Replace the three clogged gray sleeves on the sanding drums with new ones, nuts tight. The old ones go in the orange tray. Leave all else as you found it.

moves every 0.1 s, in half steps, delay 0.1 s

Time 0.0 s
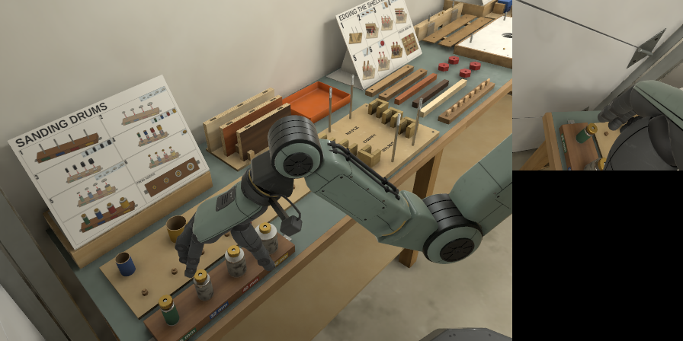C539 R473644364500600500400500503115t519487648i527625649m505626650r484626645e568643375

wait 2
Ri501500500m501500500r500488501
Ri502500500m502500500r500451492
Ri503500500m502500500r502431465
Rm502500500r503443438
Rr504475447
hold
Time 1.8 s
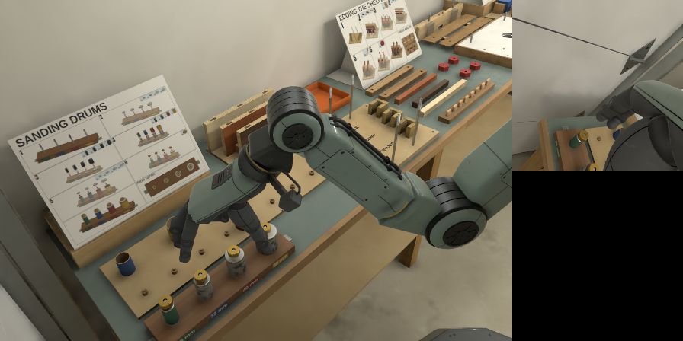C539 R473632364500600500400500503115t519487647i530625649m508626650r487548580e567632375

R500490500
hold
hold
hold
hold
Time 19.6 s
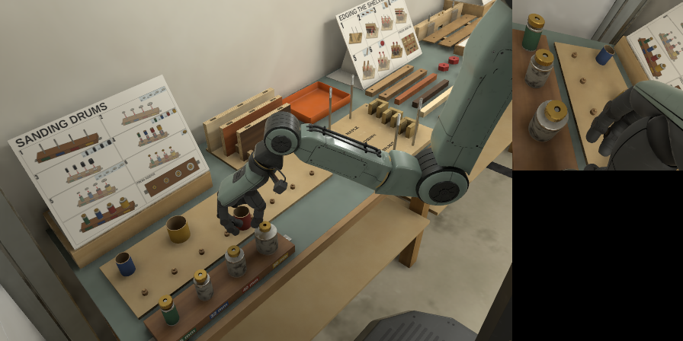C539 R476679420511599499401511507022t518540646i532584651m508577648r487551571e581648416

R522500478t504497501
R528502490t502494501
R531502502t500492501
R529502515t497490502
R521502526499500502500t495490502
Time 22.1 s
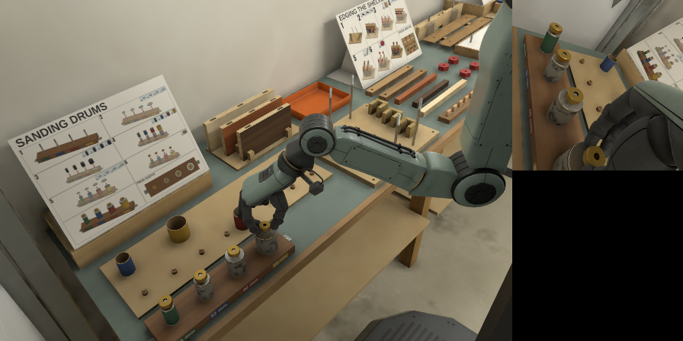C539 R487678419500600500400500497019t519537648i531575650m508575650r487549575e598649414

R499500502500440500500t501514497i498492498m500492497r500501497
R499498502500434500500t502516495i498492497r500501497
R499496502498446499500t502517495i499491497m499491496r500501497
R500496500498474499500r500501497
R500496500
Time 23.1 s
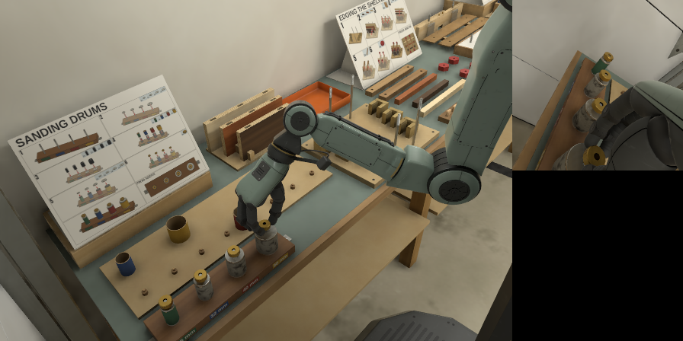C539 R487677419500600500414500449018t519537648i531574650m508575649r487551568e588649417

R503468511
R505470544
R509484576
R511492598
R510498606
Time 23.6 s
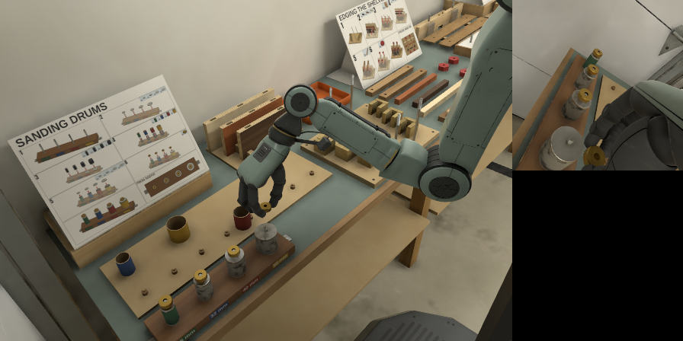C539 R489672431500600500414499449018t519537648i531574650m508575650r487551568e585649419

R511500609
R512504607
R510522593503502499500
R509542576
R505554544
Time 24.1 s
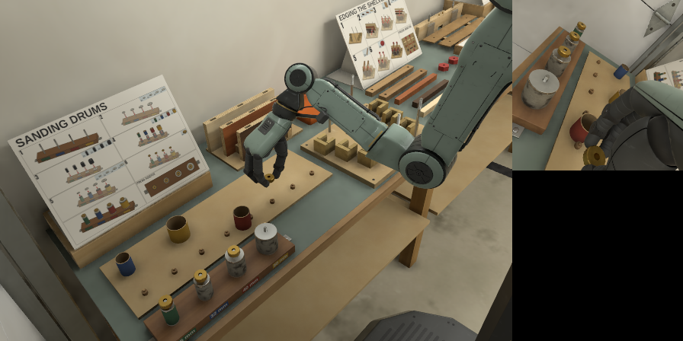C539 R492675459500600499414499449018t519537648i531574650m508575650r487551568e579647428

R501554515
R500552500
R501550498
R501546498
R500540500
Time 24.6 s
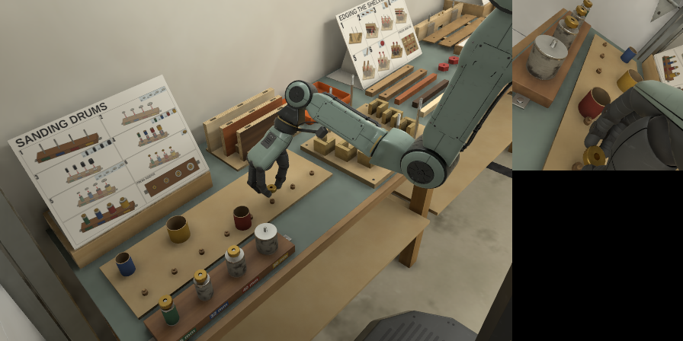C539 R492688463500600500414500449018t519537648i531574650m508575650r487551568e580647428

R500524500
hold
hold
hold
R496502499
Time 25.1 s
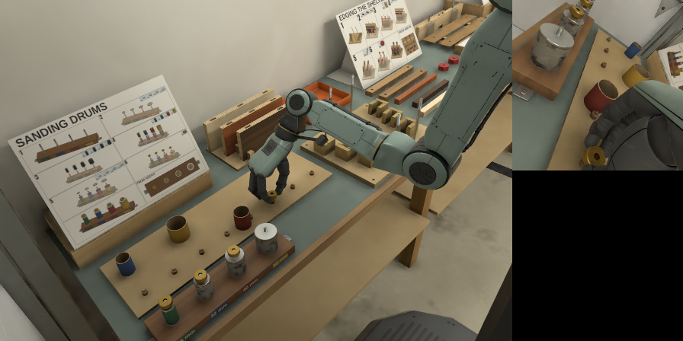C539 R492694463500600500414500450018t519537648i531574650m508575650r487551568e581647428

R494502500
hold
hold
hold
R501502498
hold
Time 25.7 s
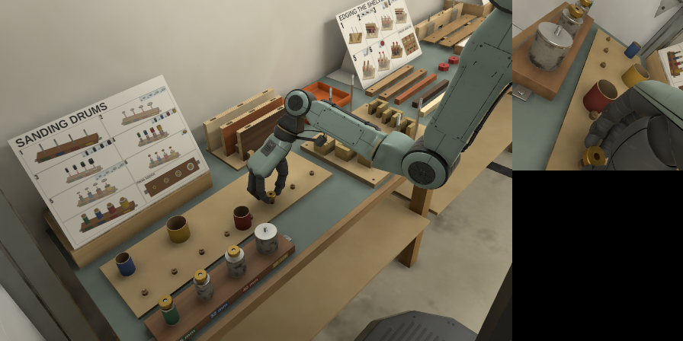C539 R491694463500600500414500450018t519537648i531574650m508575650r487551568e581647428

R502506501
R502508501
R500508500
R500506500
hold
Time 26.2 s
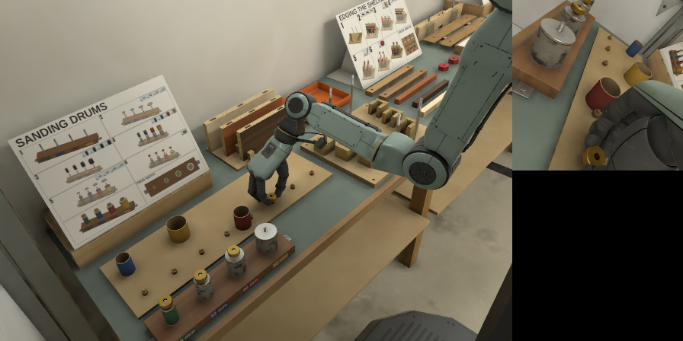C539 R492696462500600500414500449018t519537648i531574650m508575650r487551568e581647428

hold
Rt501513496i499494498m500494497
Rt500504499i500498499m500498499
R500500500500498500500t500499500i500501500m500501500
hold
Ri500501500m500501500
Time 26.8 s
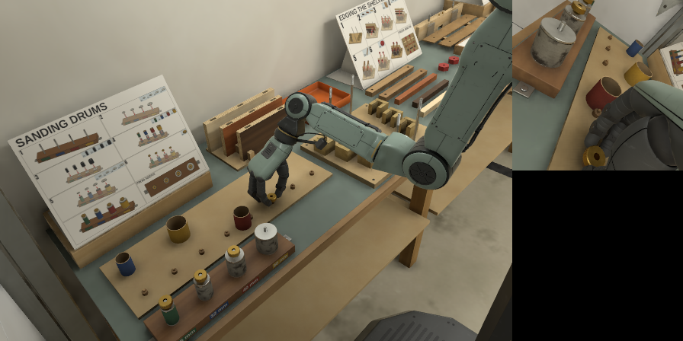C539 R492696462500600500414500449020t519536648i531575650m508575649r487551568e581647428

R500498500t500499500i500501500
R500484500t500497500i500503500m500503500
R500464500499502502500t500493500i500507500m500508500r500499503
R501436498t500490500i500510500m500510500r500497507
R499416489t500489500i499511500m500511500r500497508
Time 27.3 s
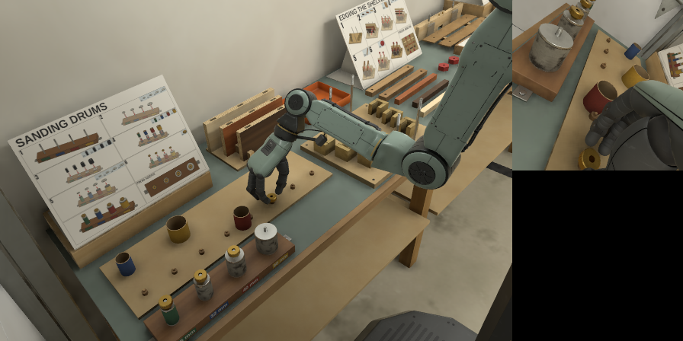C539 R491694462500600500414500449026t519533648i531578650m508578650r487551568e581647428

R496416459498498499500t500489500i499511500m500510500r500499507
R492432426t500494500r500500505
R490462400498498499500
R489486385497496501500r500500502
R490498379497496501500
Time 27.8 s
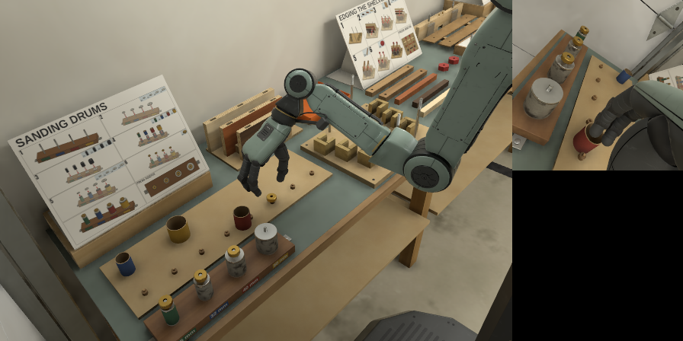C539 R490674451499600500414499449056t519519648i530594650m508594650r487548578e581648424

R489504383497496501500
R491520405
R493536431
R497542463
R499540489
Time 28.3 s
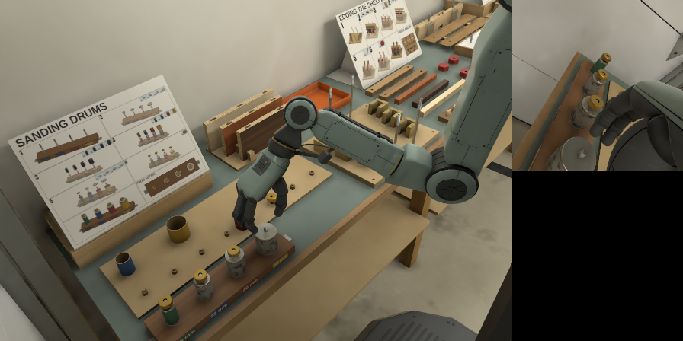C539 R487677420499600499416498446056t519519648i530594650m508594650r487548580e588649417

R500524500
hold
R500502500
hold
Rt500502500i500499500m500498500
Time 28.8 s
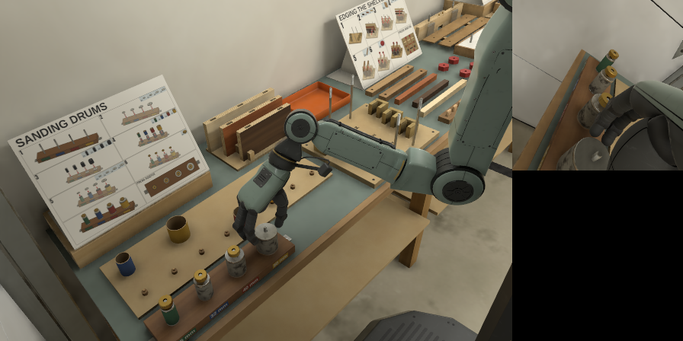C539 R487683419498600499416498447056t519519648i530594650m508594650r487548580e590649416

Rt500505500i500495500m500495500
R502500501
Rt500504500i500495500m500495500
R501500498t500499500i500501500m501500500
Rt501505500i500498500m500498500r500500499
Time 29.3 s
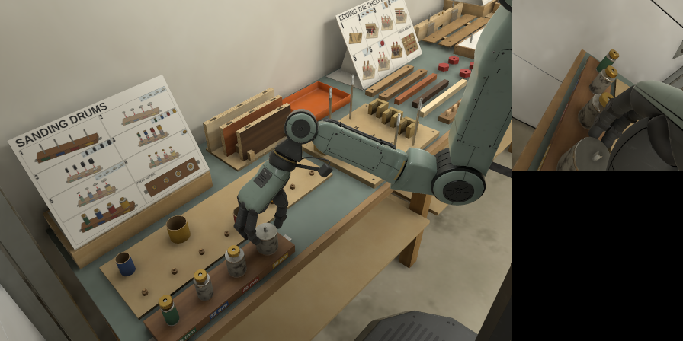C539 R487683419498600498416498446049t519522648i531590650m508590650r487548580e590649416

Rt501511498i500495499m500495498r500500496
Rt502515498i499493499m499493498
Rt501514498r500500496
Rt501515498i499492499m500492498r500500497
R500500500r500500497
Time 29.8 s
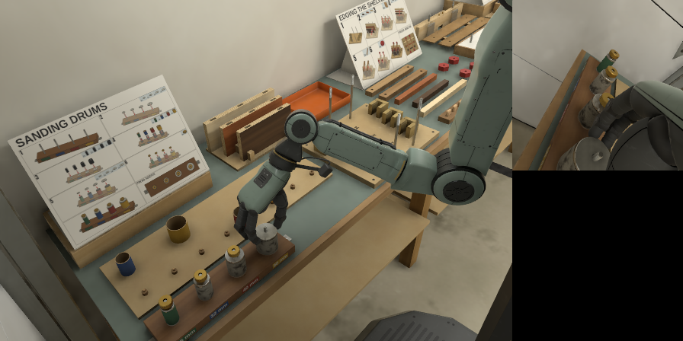C539 R487683419498600498416498446046t519524648i530589650m508589649r487548575e591649416

R500496500r500501497
R500492500r500501497
R500488500
R500486500r500501497
R500490500
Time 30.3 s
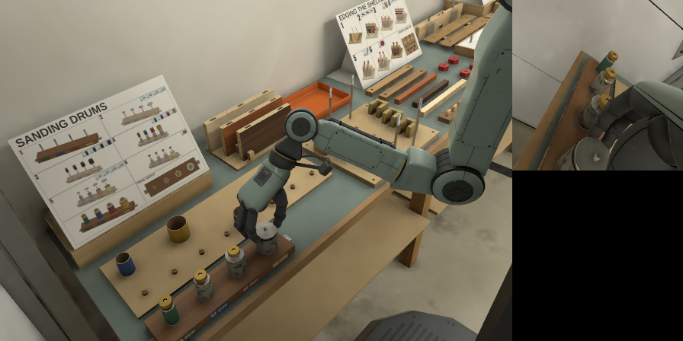C539 R487682419498600499416498446046t519524649i531589650m508588649r487549571e590649416

R500494500
R500498500r500502499
hold
R500498500
R500482500
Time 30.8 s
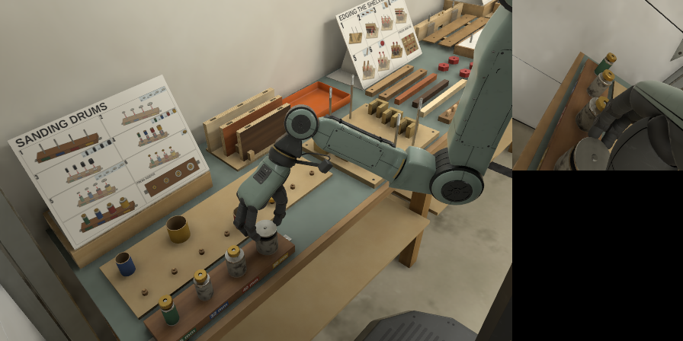C539 R487680419498600499416498446046t519524649i531589650m508588649r487552568e590649417

R496466501
R466462502
R432468503
R403482507
R388494508
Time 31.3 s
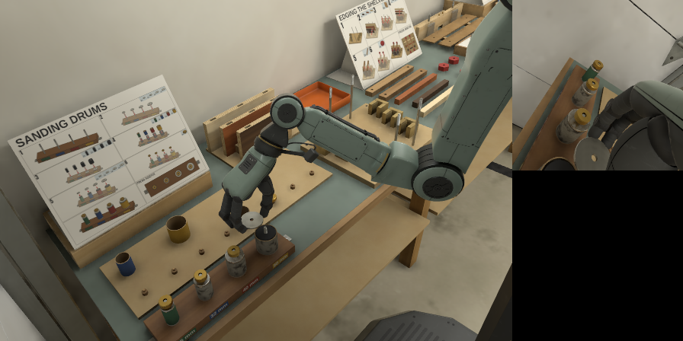C539 R477672419498600499416498446046t519524649i531589650m508588649r487552568e580648419

R382498506
R387502506
R404524505
R427548504
R461558504
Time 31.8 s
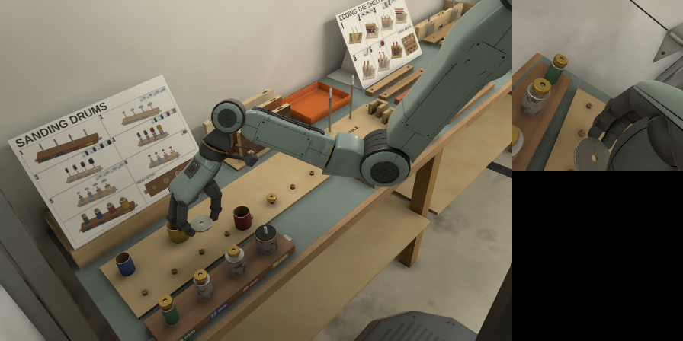C539 R448676421500600498416499446046t519524649i531589650m508588649r487552568e554639424

R489556503
R502554501
R504554499
R502552501
R500546500
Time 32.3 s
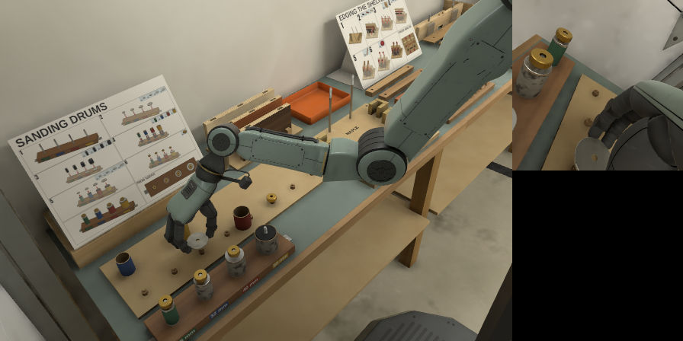C539 R445691421499600498416498446046t519524649i531589650m508588649r487552568e552639424

R500528500
hold
hold
hold
hold
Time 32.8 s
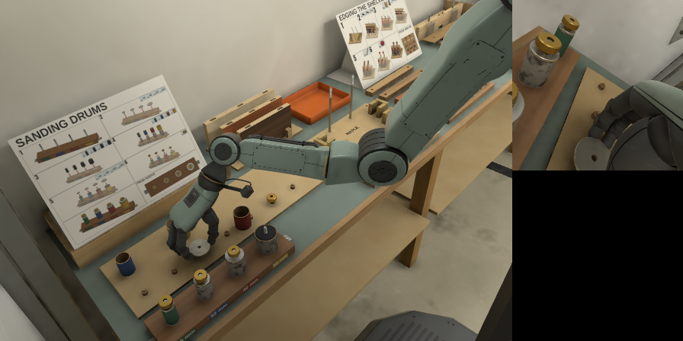C539 R445696421498600498416498446046t519524649i531589650m508588649r487552568e553639424

R501502503
R504504501
R504504501
hold
hold
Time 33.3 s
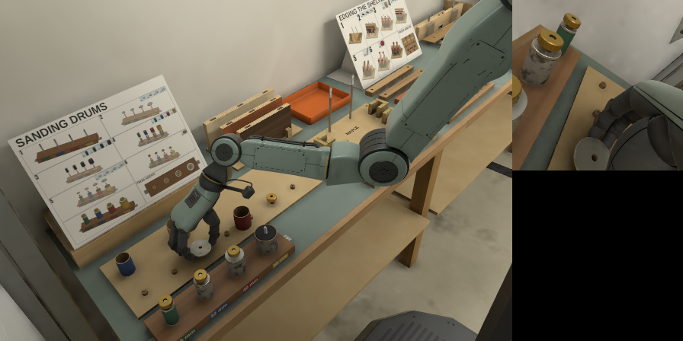C539 R445696421498600499416498446046t519524649i531589650m508588649r487552568e553639424

hold
R501500498500498500500
hold
R501502498
R500506500
R500508500
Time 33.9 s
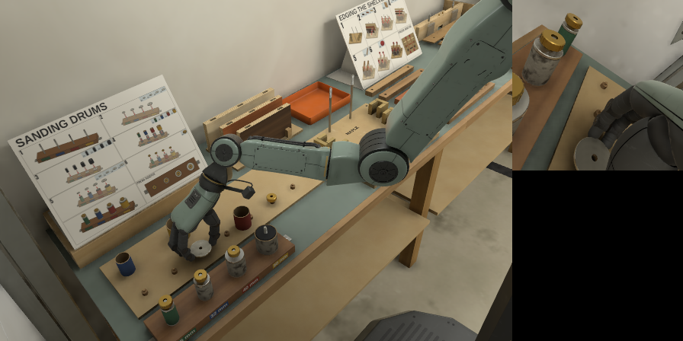C539 R445697421498600499416498446046t519524649i531589650m508588649r487552568e553639424

R500506500
R500504500
hold
hold
Rt500508499i500496500m500497500
Rt500499500i500499500m500499500
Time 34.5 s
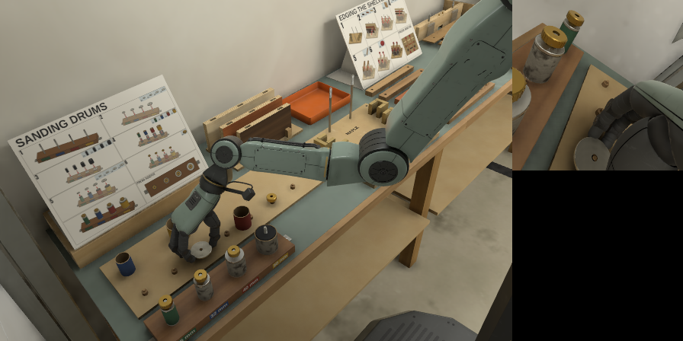C539 R445698421498600499416498446046t519524649i531589650m508588649r487552568e553639424

Ri500501500m500501500
Rt500499500
Ri500501500m500501500
R500498500t500499500i500501500m500501500
R500484500t500494500i499505500m500505500r500500501
R500462500t500493500i499506500m500506500r500498505
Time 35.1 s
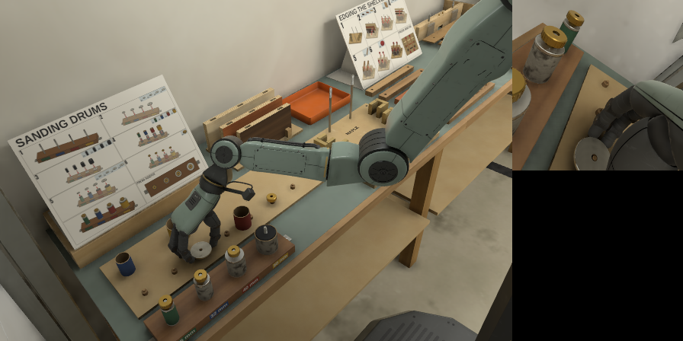C539 R445698421498600499416498446050t519522649i531591650m508591650r487552568e553639424

R502432501500502500500t500496500i500504500m500504500r500499506
R508410501500504500500i500501500m500501500r500499506
R528412498501512498500r500499506
R552428496501520498500r500498505
R575456495501530498500
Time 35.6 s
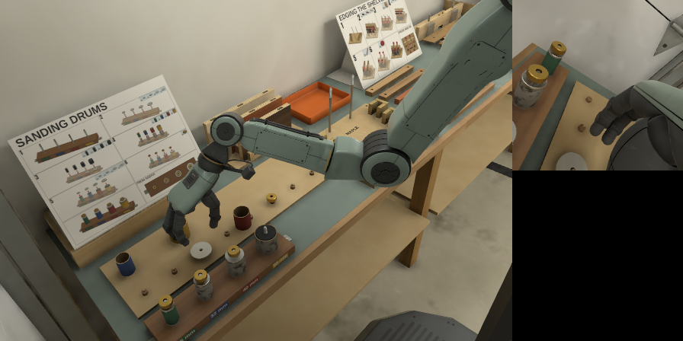C539 R448680421498600499414498450060t519516649i531596650m508596650r487550576e555640423

R592482494501538498500r500499502
R603496493499542497500
R606502492499542497500
R606508492501544498500
R599516494501540498500
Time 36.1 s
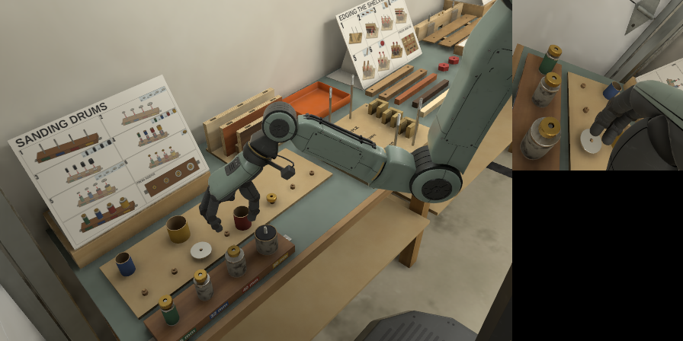C539 R470673420498600499402498479060t519516649i531596650m508596650r487548580e582648417

R564536495501526498500
R528558498501512498500
R508562501
R502554501
R501530498
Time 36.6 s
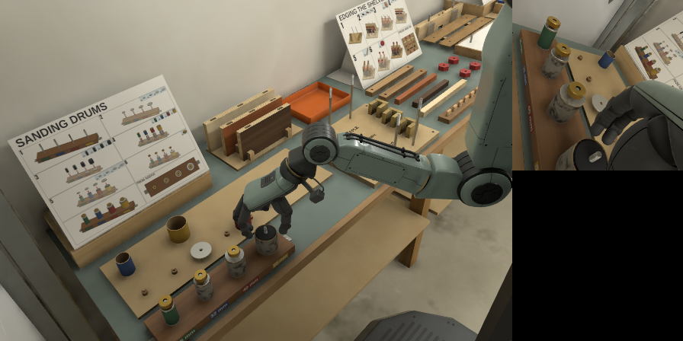C539 R487682419498600500400498504060t519516649i531596650m508596650r487548580e601649414

R501508498
hold
hold
Rt500502500i500498500m500498500
Rt500505500i500495500m500495500
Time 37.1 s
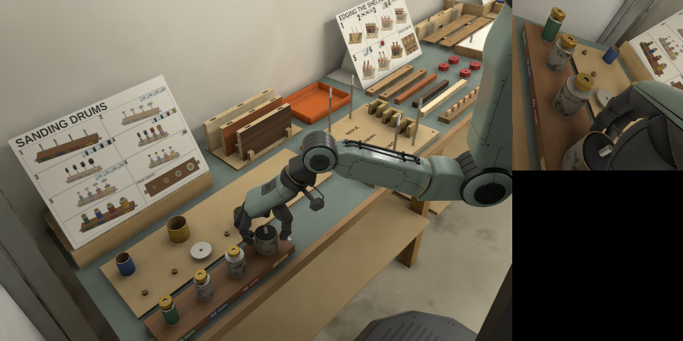C539 R487688419498600500400498504060t519516649i531596650m508596650r487548580e602649414

Ri500495500m500495500
Rt500505500i500495500m500495500
Rt500504500i500495500m500495500
R500500500500498500500t500499500i500499500m500498500
Rt501503499i500499499m500499499r500500499
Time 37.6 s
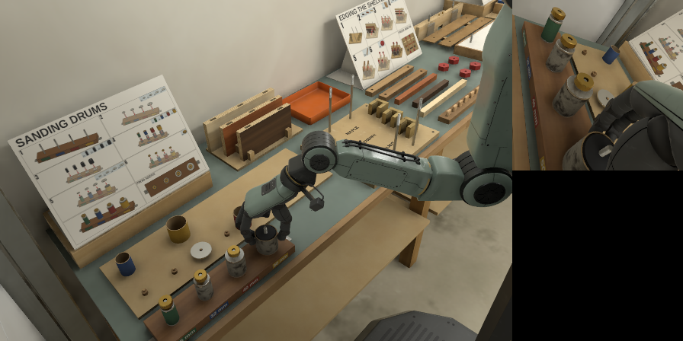C539 R487688419498600500400498504050t519521649i531590650m508590650r487548580e602649414

R500496500t501508499i500497499m500497499r500500497
R500474500t501511499i500495500m500496499r500500496
R500450500500502500500i500495500r500500496
R500436500t501510499i499494499m500494499r500500497
R500432500r500500497
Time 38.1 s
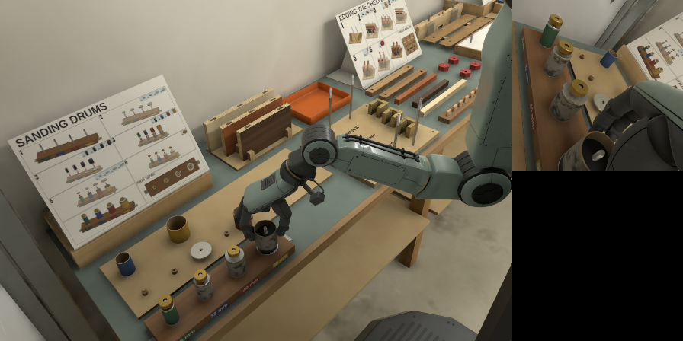C539 R487682419498600500400498503048t520522649i531589650m508589650r487548576e601649414

R500426500i499494499r500500497
R499418502r500501497
R502404507500502500500r500501497
R506396521500504500500
R513412552499510497500t500511498r500501497
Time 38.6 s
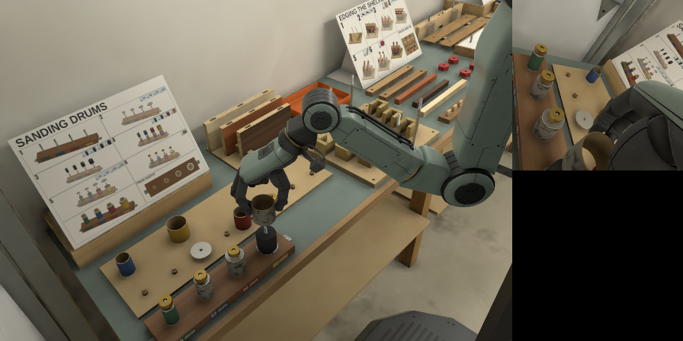C539 R487663419498600500400498504047t520522649i531589650m508588650r487549571e592649415

R521438585499518497500
R527468607501522498500
R530490615501522498500r500502499
R530500617501524498500
R529500619503524499500
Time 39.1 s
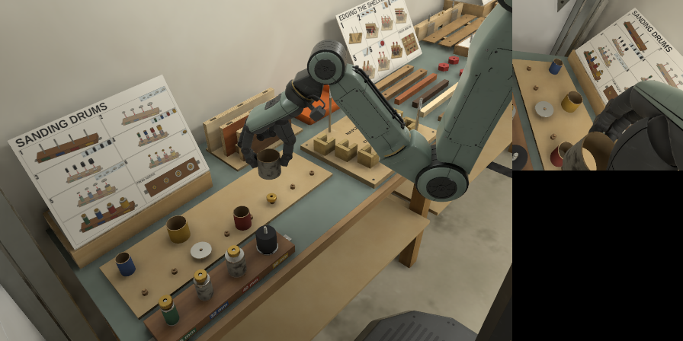C539 R493646442498600500402498520047t519522648i531589650m508588650r487551568e583648419

R529500619503524499500
R530502617503524499500
R530502617503526499500
R529500619503526499500
R529500619503524499500
